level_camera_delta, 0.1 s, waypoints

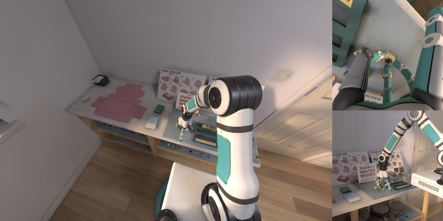R 141 792 446, 0 100 0, -81 0 59, 25, tips 0 -21 146, 109 -35 133, 12 18 146, -11 15 146, -106 -35 135. Base. Camera 827, 0 78 62, 100 0 0

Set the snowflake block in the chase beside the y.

R500493500500500500486t500504498i492503506m497496498r502499499l501501500 B500501500
